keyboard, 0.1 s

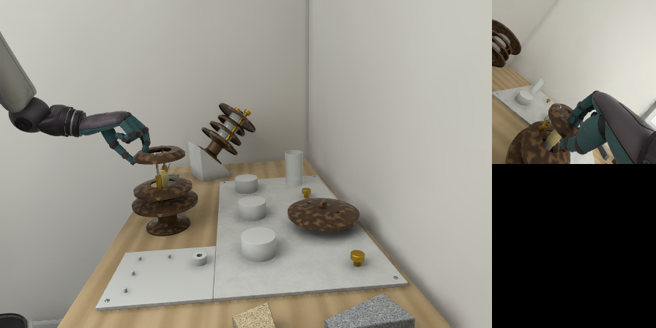R -254 175 758, 59 80 10, 78 -59 18, 27, tips 16 11 126, 21 53 124, 5 53 123, -10 40 66, -21 39 60. Base. Camera 1197, -1 28 96, 100 5 0

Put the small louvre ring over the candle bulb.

> f9 x15
